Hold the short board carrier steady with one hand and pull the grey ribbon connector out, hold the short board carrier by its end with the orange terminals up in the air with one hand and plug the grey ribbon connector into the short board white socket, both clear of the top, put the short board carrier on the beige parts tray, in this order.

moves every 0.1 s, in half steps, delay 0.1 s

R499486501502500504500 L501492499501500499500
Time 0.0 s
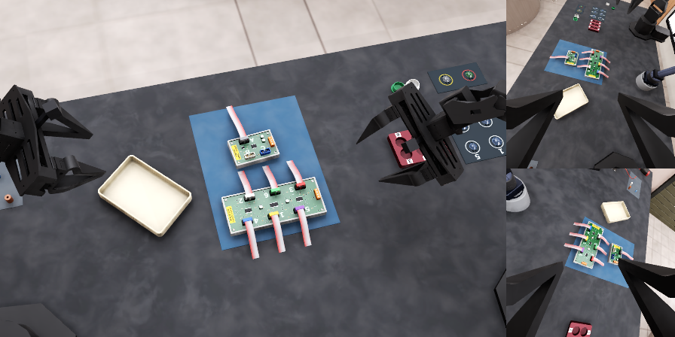C562 R554685353441580494439460569066 L453667341563576514538486409066

L506500505507506498500
L516512515514518499500
L531528528531536502500
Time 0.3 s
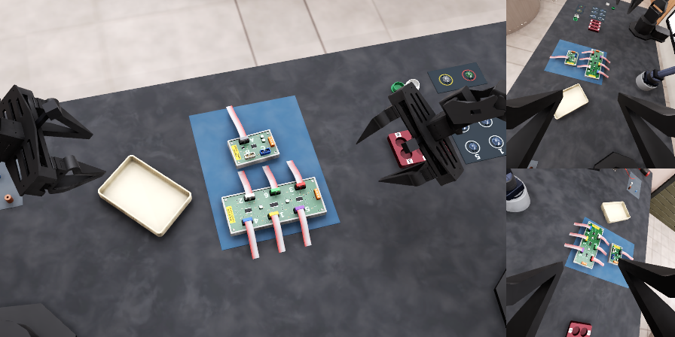C562 R554685353440580494439460569066 L453667341563576514537486408066

L546546542550558502500
L560556553568576503500
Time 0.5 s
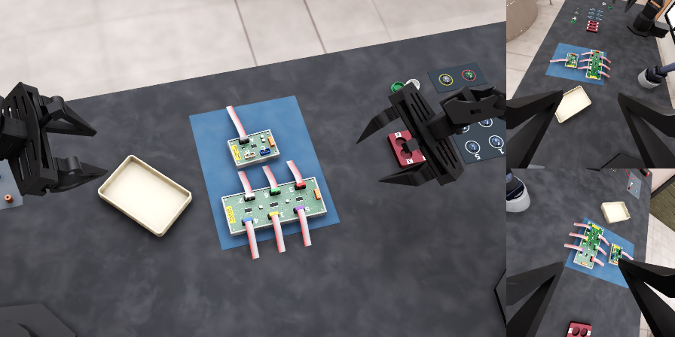C562 R554685353440580494439460569066 L454668343564576515530493405066

L570564562582590505500
L576566571592596506500
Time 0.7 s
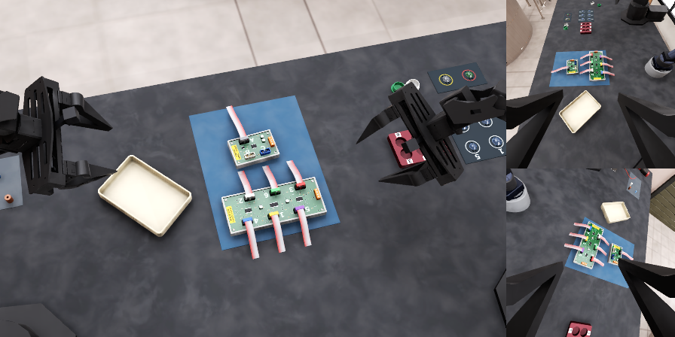C562 R554685353440580494439460569066 L458672347565574515511510401066

L581564575598598509500
L582564576602598510500
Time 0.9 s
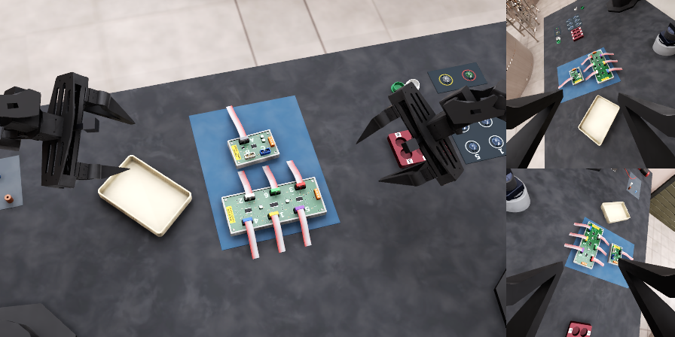C562 R554685353440580494439460569066 L463677352568572515485534407066

L585568576602596513500
L585570576604594514500
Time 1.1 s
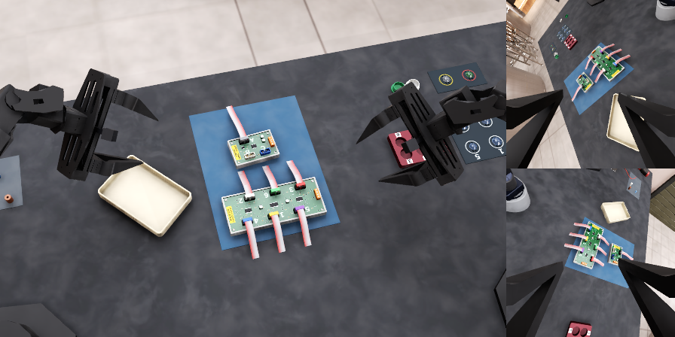C562 R554685353440580494439460569066 L469682358570570516460556428066

L585568579607594517500
L582568576607592520500
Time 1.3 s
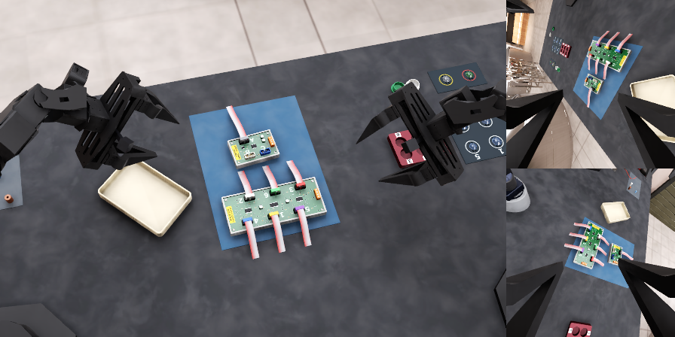C562 R554685353440580494439460569066 L475688363571569516441570460066

L581572575608592521500
L576578571606590524500
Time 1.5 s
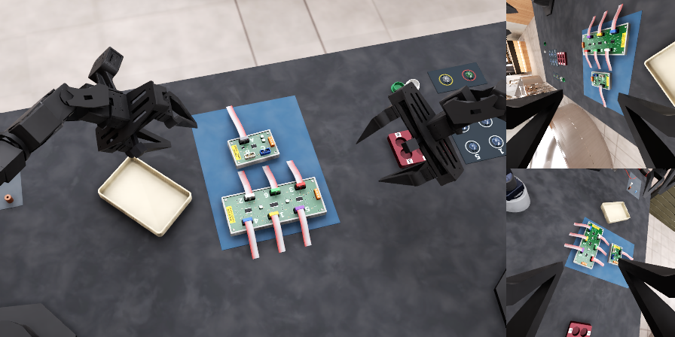C562 R554685353440580494439460569066 L481694369571568517431572498066

L572586569606590527500
L565586565602586528500
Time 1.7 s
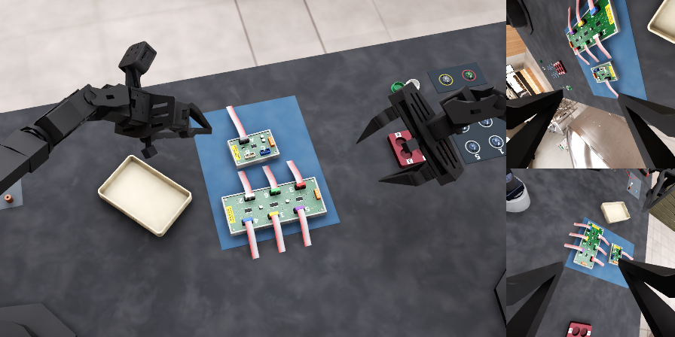C562 R554685353440580494439460569066 L486701374571568519431562536066

L560582558596582529500
L550568549580568525500
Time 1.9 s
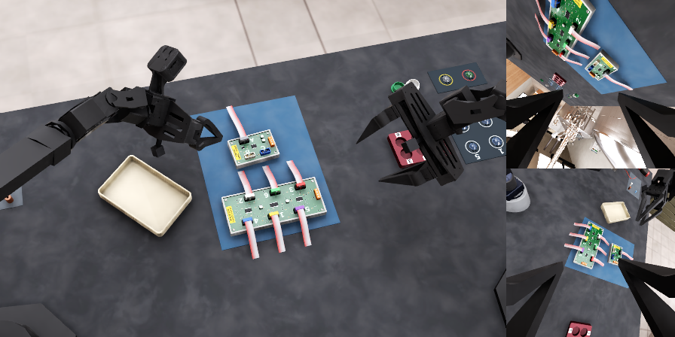C562 R554685353440580494439460569066 L491708378570569520440541568066

L541550538562550519500
L529528527540532513500
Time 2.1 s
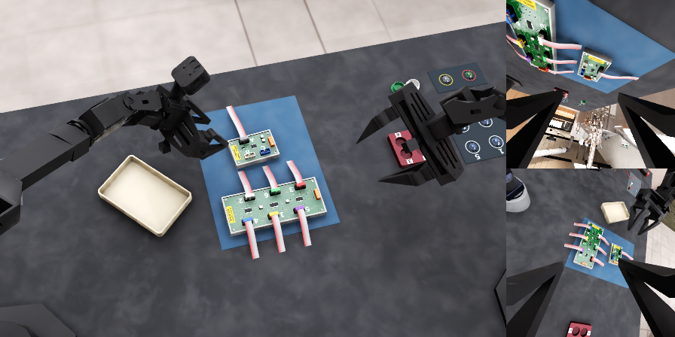C562 R554685353440580494439460569066 L495715382569570522454518587066

hold
L513492512513506501500
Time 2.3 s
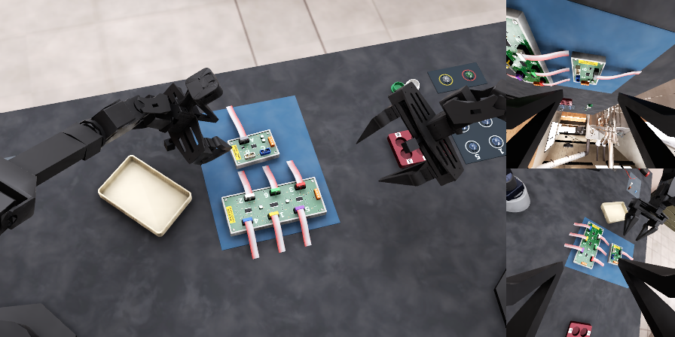C562 R554685353440580494439460569066 L497720384568570523464505593066

L506480508
L505476507
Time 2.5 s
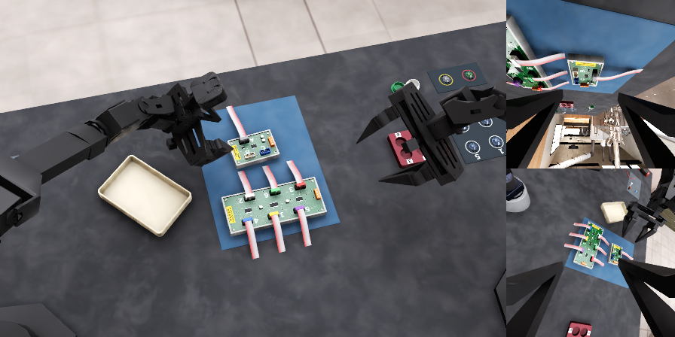C562 R554685353440580494439460569066 L498721384567570523466502594066

L503476506506500497500
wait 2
L504492504503500497500
L506510500501502499500
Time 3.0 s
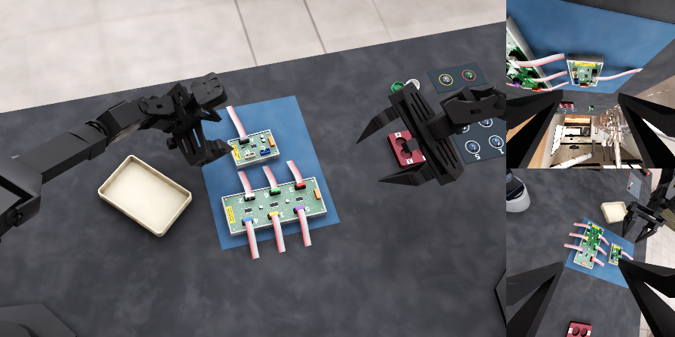C562 R554685353440580494439460569066 L498721384567570523466501594066

L507530498
L508546494499504499500
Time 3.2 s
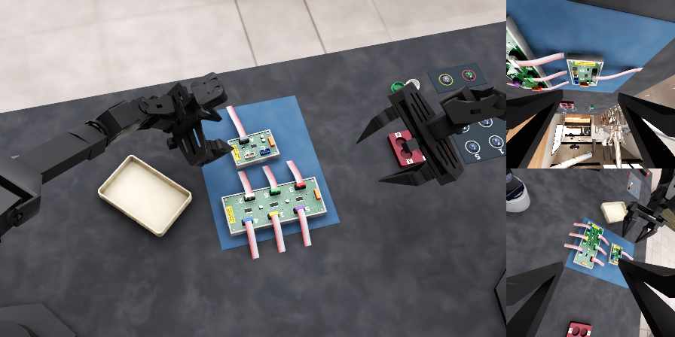C562 R554685353440580494439460569066 L498721385568570523467501594066

L511554491
L511554491497504497500
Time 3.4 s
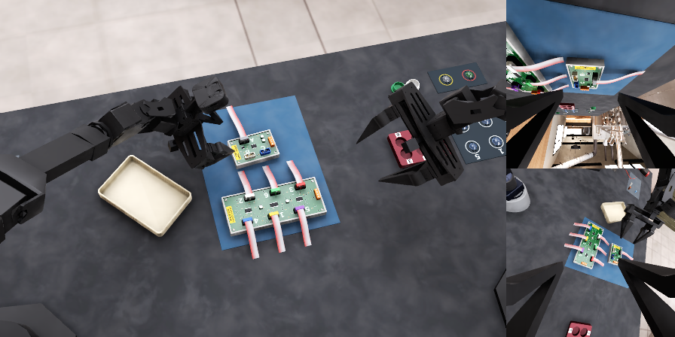C562 R554685353440580494439460569066 L498724384568570522468501595066

L511546491
L508534494
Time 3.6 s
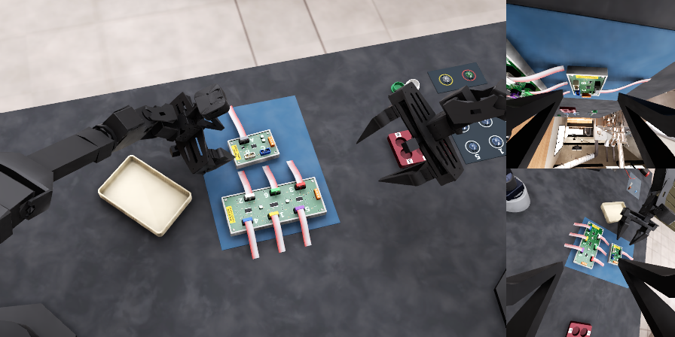C562 R554685353440580494439460569066 L499728384568570521469501595066

L507520495
L504506498
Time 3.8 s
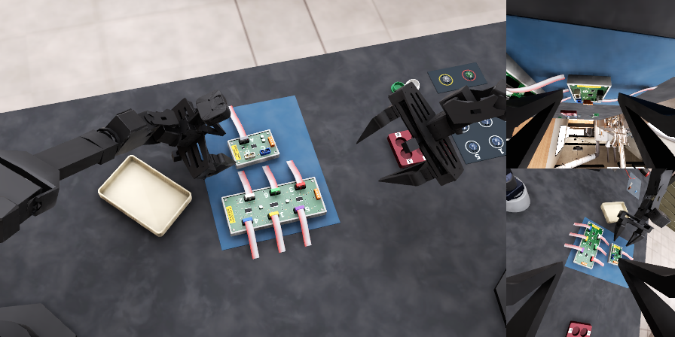C562 R554685353440580494439460569066 L500732383569570520470502595066

L504492501503500497500
L504480504
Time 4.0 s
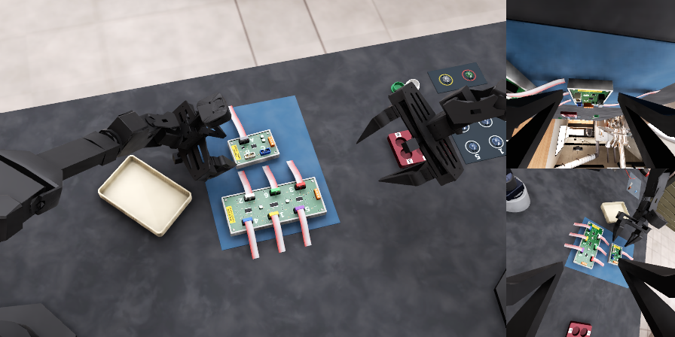C562 R554685353440580494439460569066 L500733383569570520470502595066

L504478504504502496500
hold
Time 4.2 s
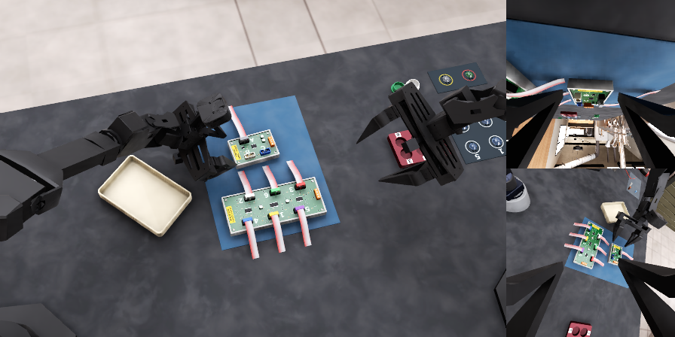C562 R554685353440580494439460569066 L500733383569570520470502595066

hold
hold
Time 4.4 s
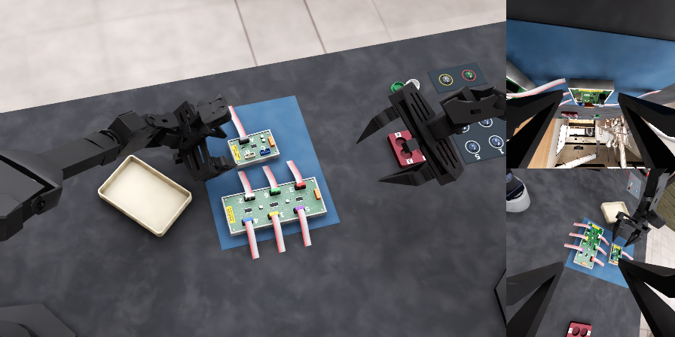C562 R554685353440580494439460569066 L500733383569569520471502596066

L506488508501498499500
L510500509
L518508513
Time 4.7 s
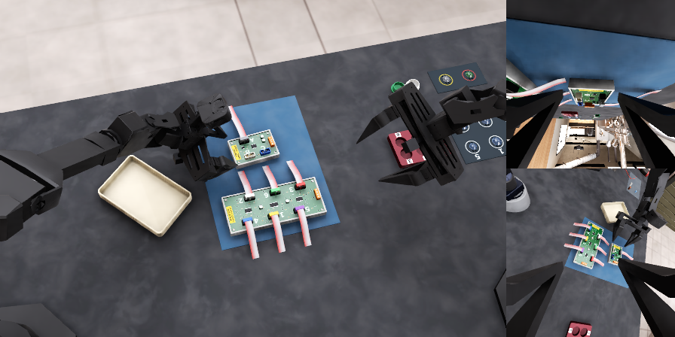C562 R554685353440580494439460569066 L500733383569569520470503596066

L525514515
L526510516
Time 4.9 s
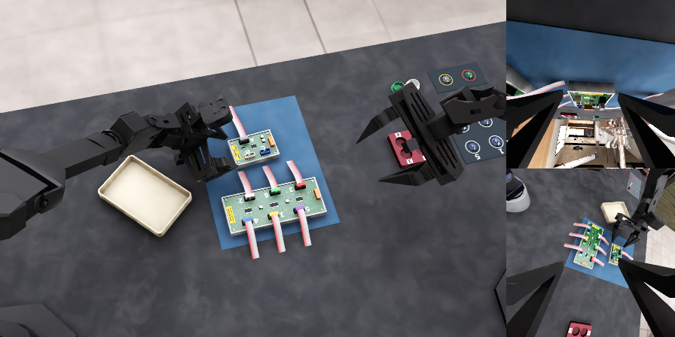C562 R554685353440580494439460569066 L501735383569570519470503595066

L525506515
hold
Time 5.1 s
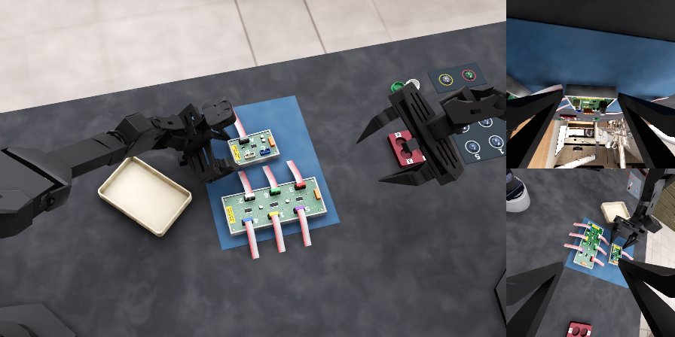C562 R554685353440580494439460569066 L502736384569570519470503595066

hold
hold
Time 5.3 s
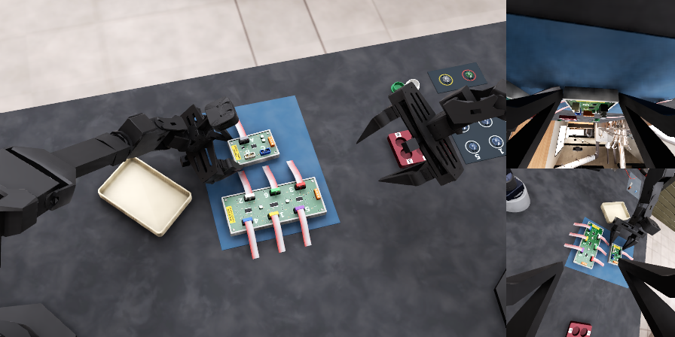C562 R554685353440580494439460569066 L503737384569570519470503595066

hold
L509480508504500498460
L507474507506502497460
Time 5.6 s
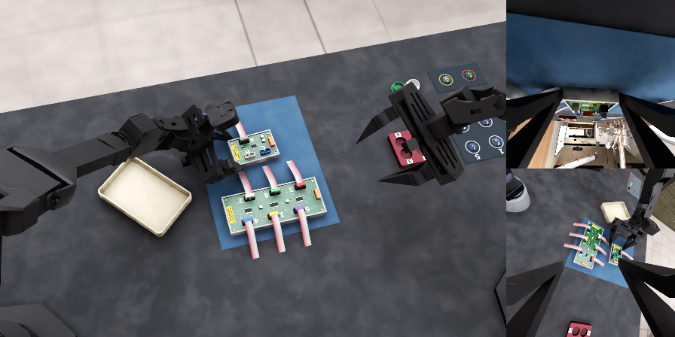C562 R554685353440580494439460569066 L503738384569570519470503595066

L507472507504502496460
L507472507504502496490
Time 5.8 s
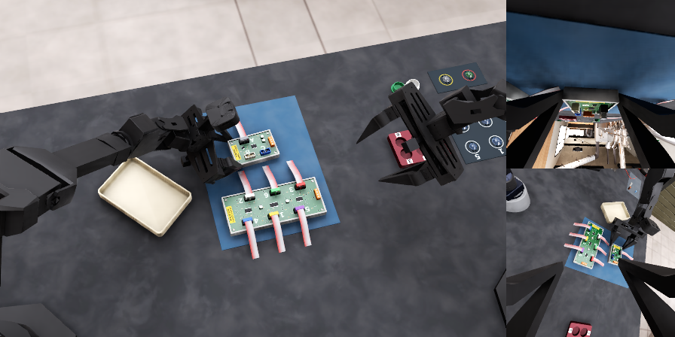C562 R554685353440580494439460569066 L503738384569570519470503595060

L507472507504500496490
L507472510506500497490
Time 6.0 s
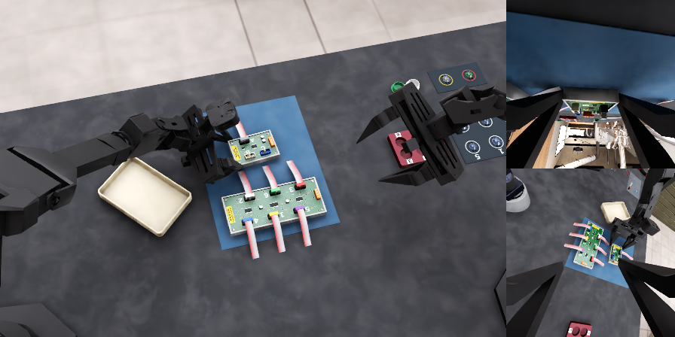C562 R554685353440580494439460569066 L503738384569570519471503596059

hold
hold
R485490505506492505500 L509452511507500495500
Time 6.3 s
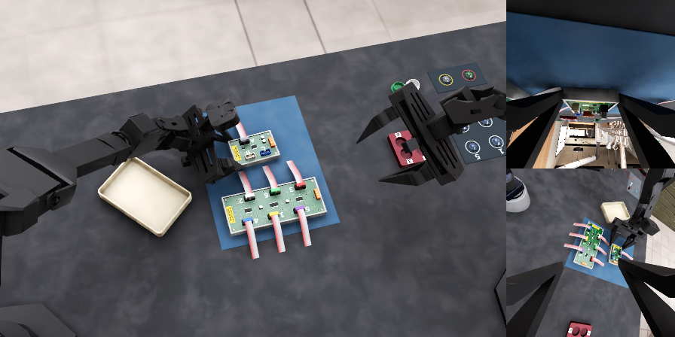C562 R554685353440580494439460569066 L503738384569570519471503596059

R468490511513482509500 L510432512508500494500
R441488519525466515500 L510410509508502491500
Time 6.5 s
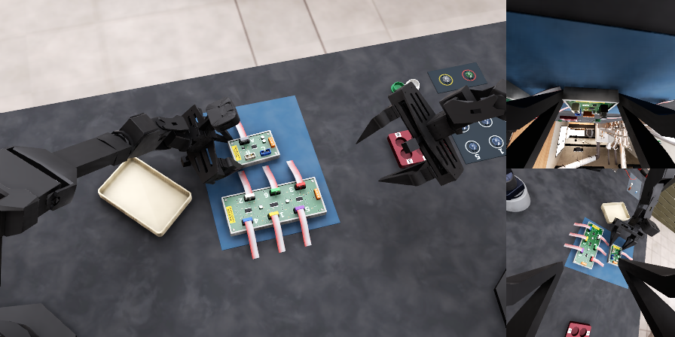C562 R554685353440580494438459567066 L503738384569570518471504596059

R419482526536452523500 L511386502509504487500
R396474530548438528500 L513368482509512476500
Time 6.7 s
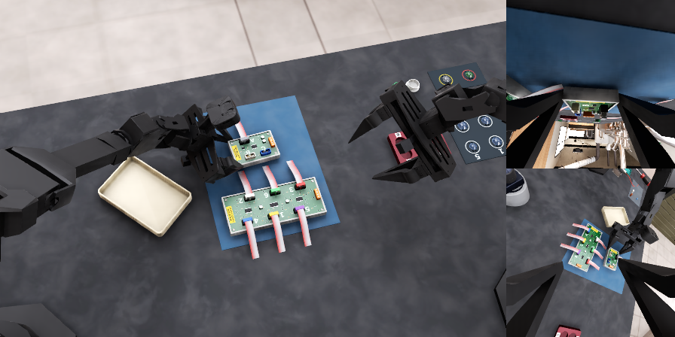C562 R550685355438578493433453558066 L504736383569570517471505596059

R382470533555428535500 L517360455507518463500
R382468533557430536500 L519362420508522444500
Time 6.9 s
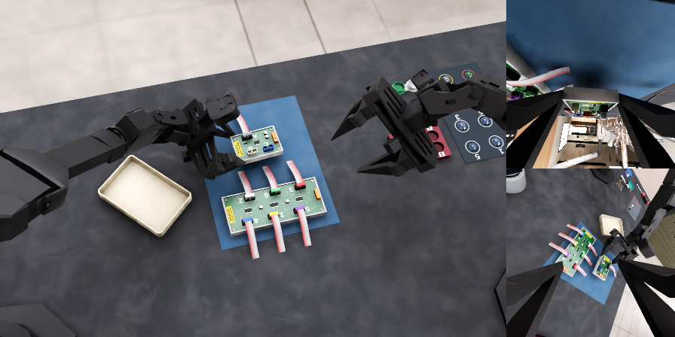C562 R543684357435575491428442539066 L505729382572567516474505596059

R389470531554436533500 L524362394511522432500
R412472525542452528500 L525366387520514423500
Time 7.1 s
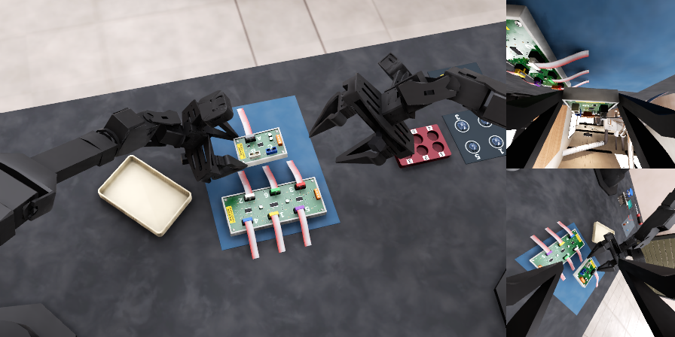C562 R534683359430571489429431514066 L506722375581557511482508598059

R433474517532464521500 L524370391524504421500
R457478512519480515500 L520388410526496431500
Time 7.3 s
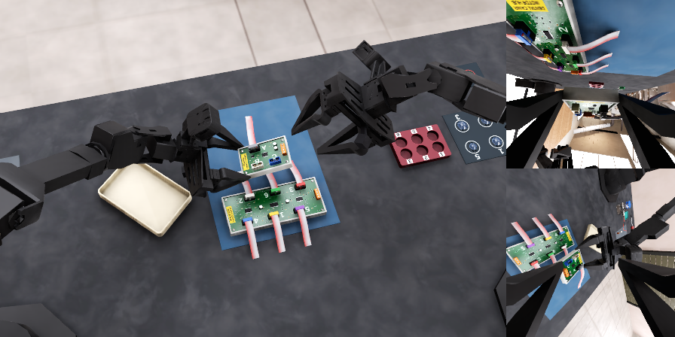C562 R527682361427567486432426496066 L508715366591541509488506599059

R473478505 L513406433522490447500
R489478500 L507428460516490465500
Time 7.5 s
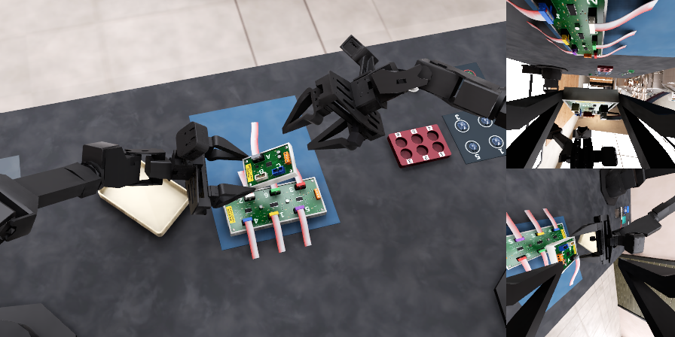C562 R525682362426566486435425489066 L510710359596524511488502599059

R497474497505498507500
R500474497 L501462493
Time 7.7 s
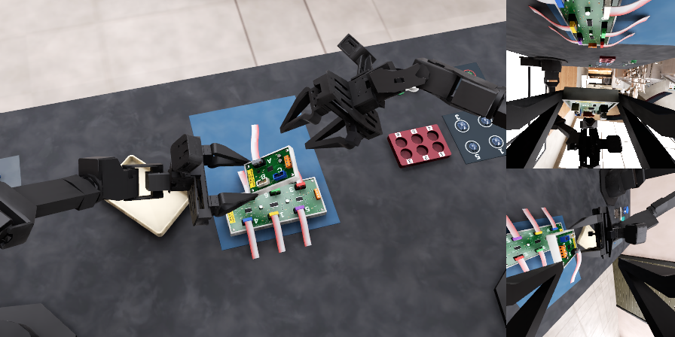C562 R524682362426566486435425489066 L510707357597517515485501599059

L500472497505498494500
hold
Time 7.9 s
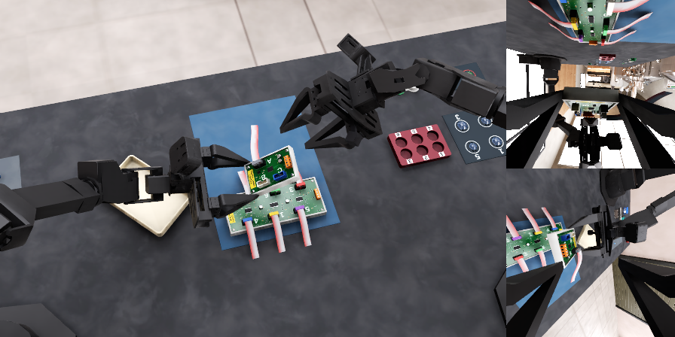C562 R524682362426565485436424488066 L510706356598515516484500599059

L501476499504500496500
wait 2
R501498499502498504500
R504522498502496504500
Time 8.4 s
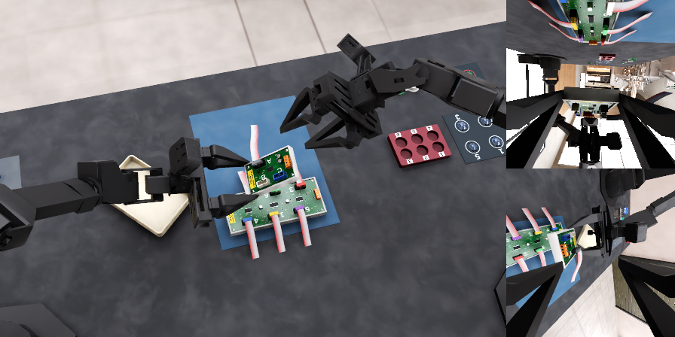C562 R524682362426565485436424488066 L510707356598515516484500599059

R507552498502492504500
R507572498503492506500
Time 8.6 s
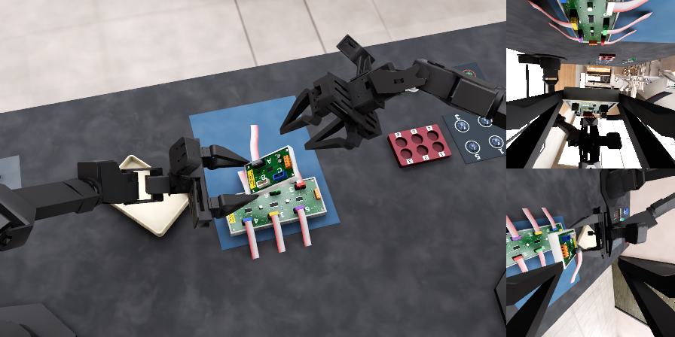C562 R524682361426565485436424487066 L510707356598515516484500599059

R497580497502492504500
R483576495502494504500
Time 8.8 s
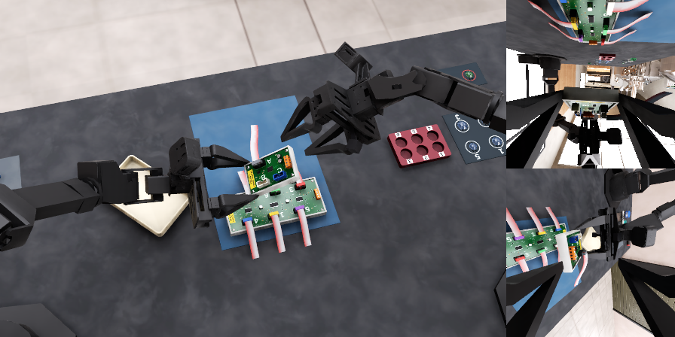C562 R525687361425564483438424484066 L510707356598515516484500599059

R467560494
R457544493502500504500
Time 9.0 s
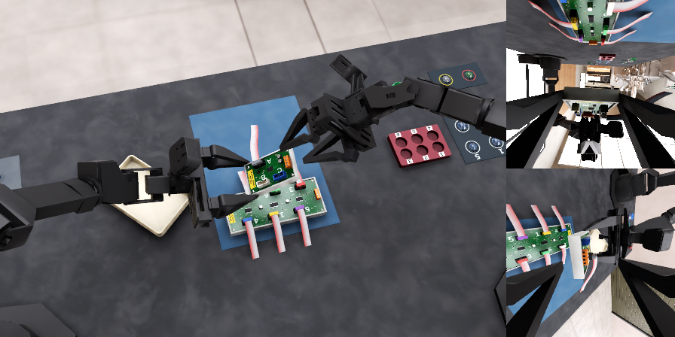C562 R524694361425564482439423482066 L510707356598515516484500599059

R460528493
R467514494502500504500
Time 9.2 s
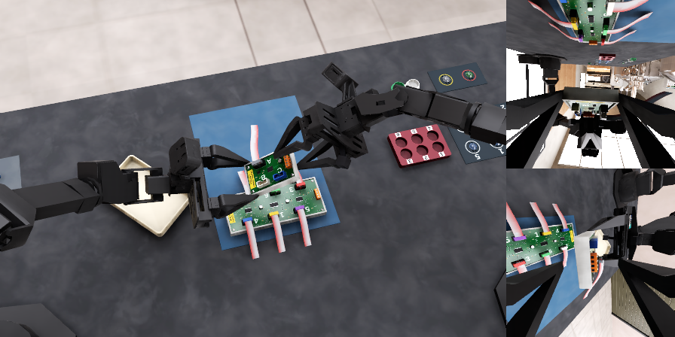C562 R522699360425564481439423482066 L510707356598515516484500599059

R477500498
hold
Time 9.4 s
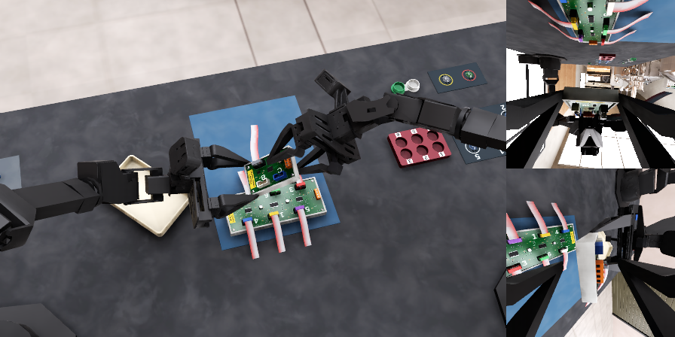C562 R520702359425564482439423482066 L510707356598515516484500599059

R490480502
R496474502503500506500
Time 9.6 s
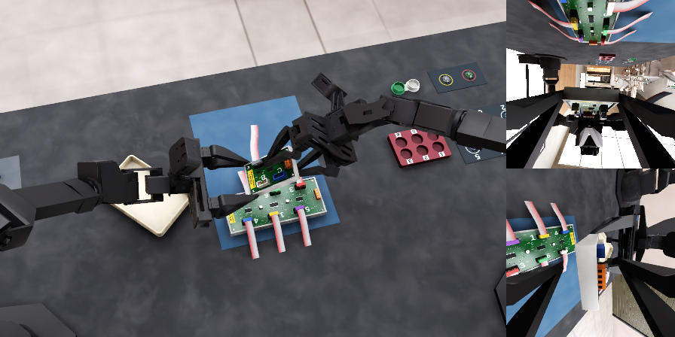C562 R519703359425564481439423482066 L510707356598515516484500599059

R496472502
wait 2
R493478502503500506460
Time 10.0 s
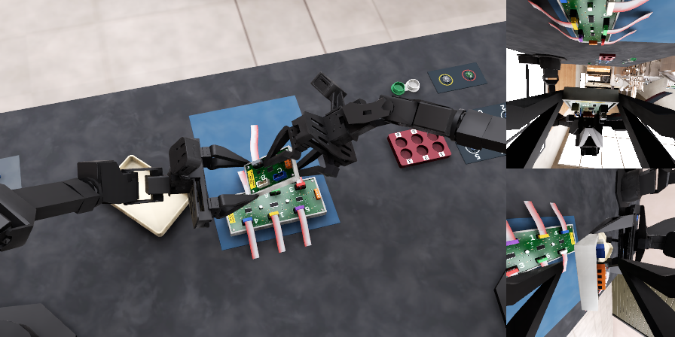C562 R519702359425564481439423482066 L510707356598515516484500599059

R490482505502500504460
R489482506500500506460
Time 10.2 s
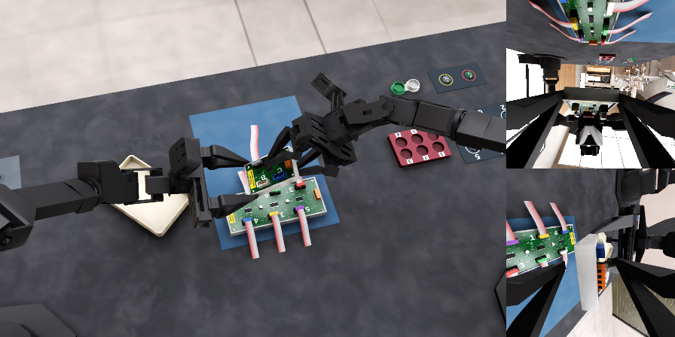C562 R519702359425564481439423482056 L510707356598515516484500599059

R489482506502500507460
R490484505500500506460
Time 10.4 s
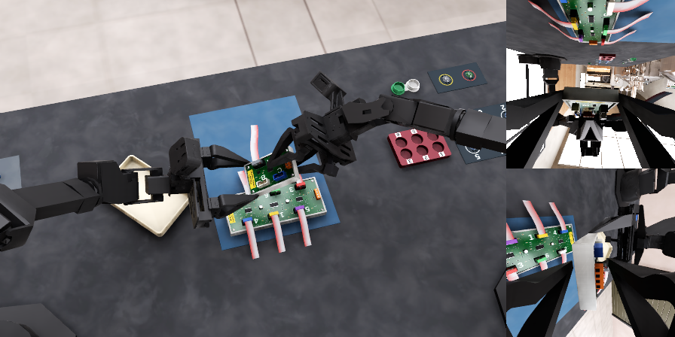C562 R518702359425563481439423482038 L510707356598515516484500599059

R493482505502500504466
R496478504503500506500
